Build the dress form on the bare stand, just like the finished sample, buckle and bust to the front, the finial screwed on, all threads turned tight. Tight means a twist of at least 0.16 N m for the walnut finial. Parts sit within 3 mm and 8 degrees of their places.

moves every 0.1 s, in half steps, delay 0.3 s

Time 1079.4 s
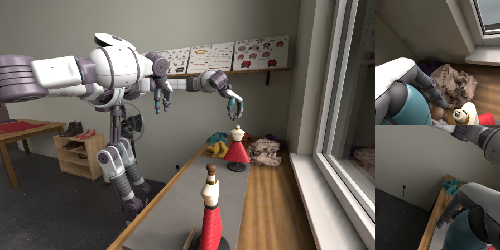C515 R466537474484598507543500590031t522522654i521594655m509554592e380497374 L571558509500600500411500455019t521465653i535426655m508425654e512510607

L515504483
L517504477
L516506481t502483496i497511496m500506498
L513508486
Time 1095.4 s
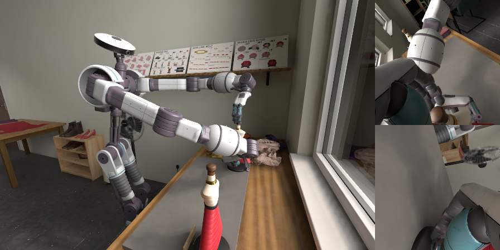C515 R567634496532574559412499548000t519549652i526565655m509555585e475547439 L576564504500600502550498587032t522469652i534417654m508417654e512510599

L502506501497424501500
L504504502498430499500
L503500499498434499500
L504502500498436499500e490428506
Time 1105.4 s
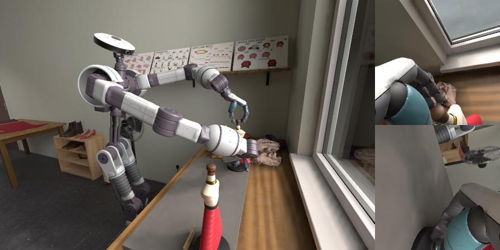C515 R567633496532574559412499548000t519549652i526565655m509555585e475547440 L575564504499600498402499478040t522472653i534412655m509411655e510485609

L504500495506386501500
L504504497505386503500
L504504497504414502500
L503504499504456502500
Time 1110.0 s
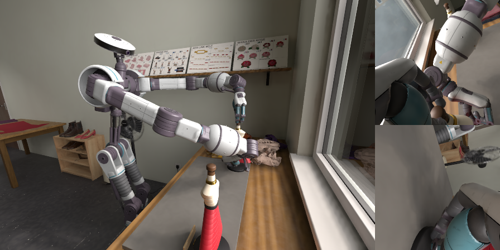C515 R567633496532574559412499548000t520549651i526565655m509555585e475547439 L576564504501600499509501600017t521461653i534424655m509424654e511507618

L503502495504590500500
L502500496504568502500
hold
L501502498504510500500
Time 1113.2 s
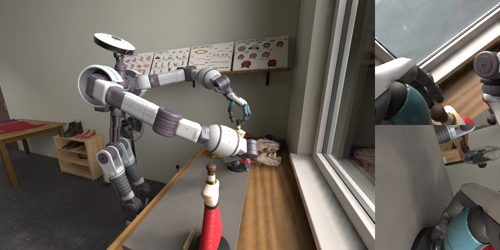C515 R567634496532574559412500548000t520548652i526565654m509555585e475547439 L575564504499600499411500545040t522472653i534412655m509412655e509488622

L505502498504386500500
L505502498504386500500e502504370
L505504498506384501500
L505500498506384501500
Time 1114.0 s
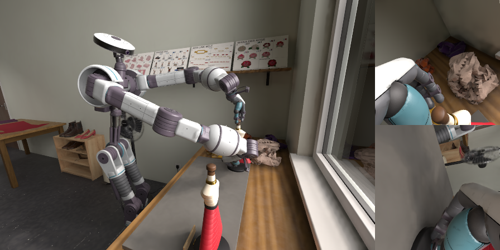C515 R567634496532574559412499548000t520548652i526564654m509555585e475547440 L576564504500600498452498412040t522472653i534412655m509412655e510493584

hold
hold
hold
hold
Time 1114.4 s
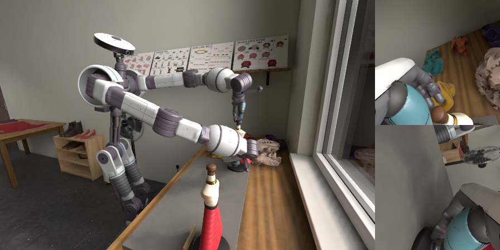C515 R567634496532574560412499548000t520548652i526565655m509555585e475547440 L575564503500600499495499400040t522472653i534412655m509412655e508498567

Lt500498500i500503500m500503500
Lt500496500i500505500m500505500
Lt500496500i500505500m500505500
Lt500497500i500505500m500505500
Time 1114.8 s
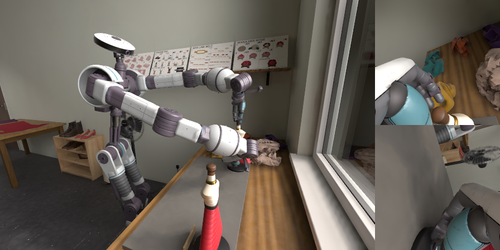C515 R567634496532574559412500548000t520548652i526565654m509555585e475547440 L575564503500600500495500400040t522472653i534412655m509412655e508498567

Lt500497500i500505500m500505500
Lt500497500i500505500m500505500
Lt500497500i500505500m500505500
Lt499496500i500505500m500505500
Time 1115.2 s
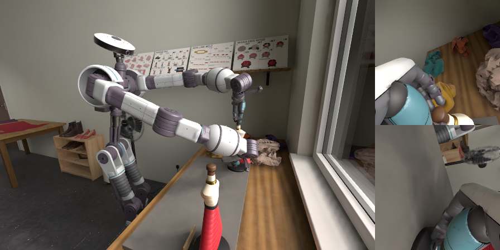C515 R567634496532574559412500548000t520548652i526564654m509555585e475547440 L575564503500600500495500400029t522468653i534418655m509418655e508498567

Li500503500m500505500
Lt500498499m500502499
Lt501484496i498508497m499507496
Lt502475492i498513495m499511494
L503504499500516500500
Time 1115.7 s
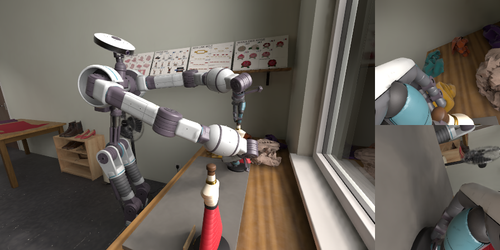C515 R567634496532574559412500548000t520548652i526564654m509555585e475547440 L575563504500600500495500400021t522465653i534424655m509425655e508498567

L504504500500558500500t502476493i498513496m500510496e509452555
L504504502500596500500t503475492i497514495m500511495e513432593
L503504504499612502500t503474491i497515495m499512495
L504506502499614502500t504470489i497516494m499514494
L504506502499616502500t503467488i497518494m499515494
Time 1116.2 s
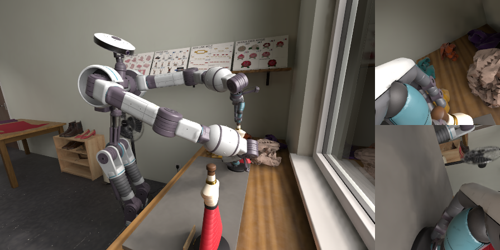C515 R567634496532574560412499548000t520548652i526565655m509555585e475547440 L576564503500600500478500402018t521463653i534424654m509426654e509495571

L502506501497616501500e502490631
L502506501497616501500i497518493
L502506501497612501500t503468488m499515493e492510618
L502506501496602503500
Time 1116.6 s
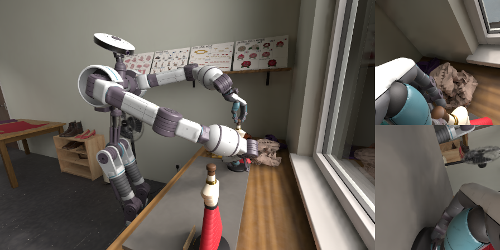C515 R567634496532574559412499548000t520548652i526564654m509555585e475547440 L576563503500600501410501456017t522463653i534424655m509426654e511486594

L503506499496594503500e491522580
L503506499495584502500
L503506499495576502500
L503506499496570503500e497532530
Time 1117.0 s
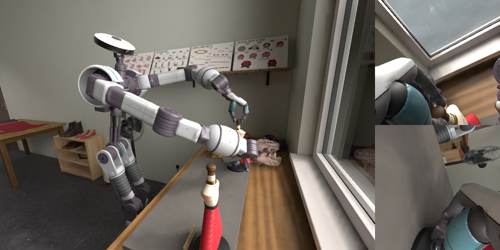C515 R567634496532574559412499548000t520548652i526565654m509555585e475547439 L576563503501600502404500530017t522462653i534424655m509426654e510487616

L503504499498568504500
L503504499499566502500
Ri501499500 L503504499498566504500e504546495
L501504498498566504500
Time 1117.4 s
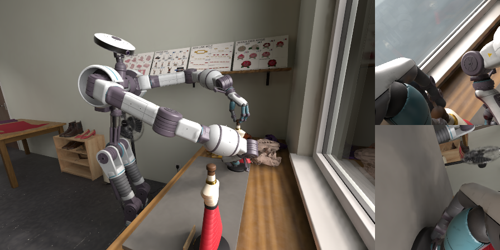C515 R567634496532574559412499548000t520548652i526565655m509555585e475547439 L576563504501600501433500574017t522462653i534424655m508426654e509492625

L502504496499570502500e509548467
Rt501503500 L502504496499574502500
L504502497499578502500
L502502496501584503500e513532409
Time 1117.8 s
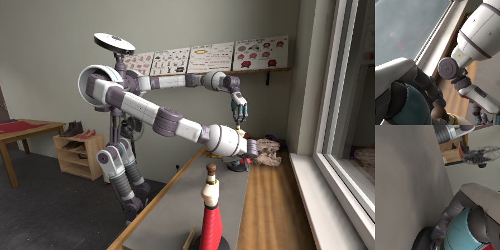C515 R567634496532574559412499548000t520548652i526565655m509555585e475547440 L576564504501600500473500596017t522462653i534424655m508426654e509501624

Rt501502499 L502502496502594501500
L502502496502596501500
L504502497504594502500e499490340
L504502497504586500500
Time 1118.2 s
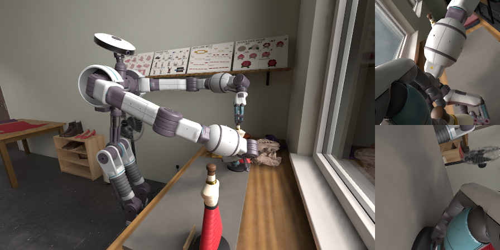C515 R567634496532574559412499548000t520549652i526565655m509555585e475547439 L576564504501600499529501596017t522462653i534424655m508426654e511510612

L502500496504558500500
hold
hold
hold
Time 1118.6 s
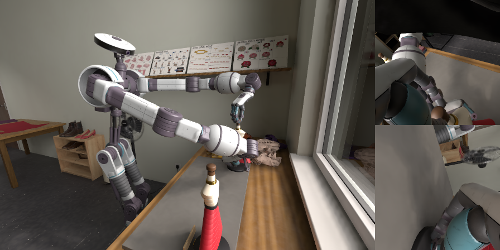C515 R567634496532574559412499548000t520549652i526565655m509555585e475547439 L575564504500600498580501560017t522463653i534425655m508426654e512510584

hold
Lt501482495i498510497m500508497
Lt500498500i500501500m500501500
L503502499502498501500t500501500i500499500m500499500
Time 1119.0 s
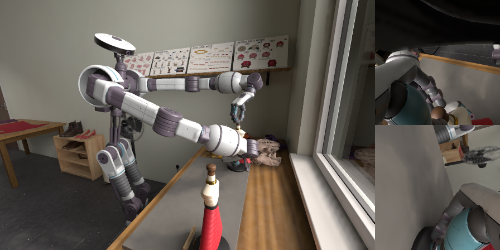C515 R567634496532574559412499548000t520549652i526565655m509555585e475547439 L575564504500600499583501556017t522463653i534425655m508426654e510509577

L504502500502496501500
L504502500500494500500t500499499i500499499m500499499
Rt501503500 L504502500500486500500t500500499i500499500m500499500
L504504502500456500500t500503499i500495500m500495500
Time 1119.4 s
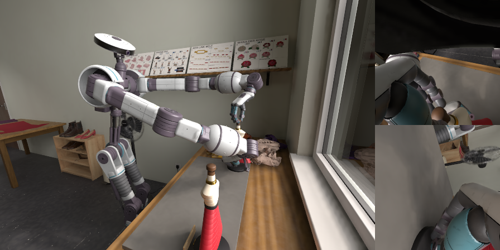C515 R567634496532574559412499548000t520549652i526565655m509555585e475547439 L575564503500600500583500556021t522466653i534423655m508425655e510509577

L504504502502426501500t500507500i500491500m500490500e511508634
L503504504499408502500t500509500i500490500m500489500
Rt501502499 L501502503497402501500t500505500e496494649
L502504501496402500500t500501500e489474634
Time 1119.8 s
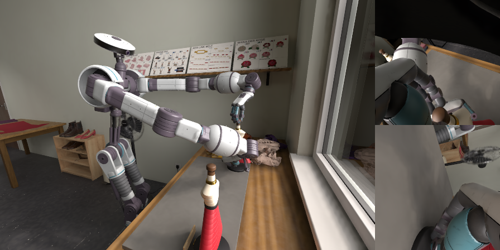C515 R567634496532574560412499548000t520549652i526565655m509555585e475547439 L576564503501600501569499572027t521468652i534420654m508422654e511510584

L503500499496412500500
L503504499496420500500t500498501m501499500e486452580
L503506499496424498500
L504504500496430498500
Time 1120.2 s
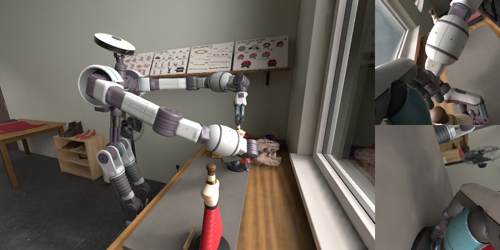C515 R567634496532574559412499548000t520549652i526565655m509555585e475547439 L576563504500600502509498600041t521474653i534412655m508412654e512507612

L503504499498434499500e490432522
L504504500498436499500
L504502500499436497500
L504504500500436500500e497470492
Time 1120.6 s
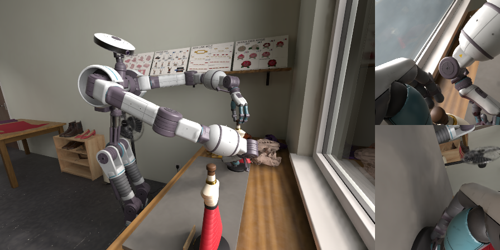C515 R567634496532574559412499548000t520549652i526565655m509555585e475547440 L575564503500600500460500591040t522472654i534411655m509411654e509497624

Rt501502499 L504504500500436500500e503510493
L504504500501434498500e506518483
L506504501503424499500
L506500496503414499500
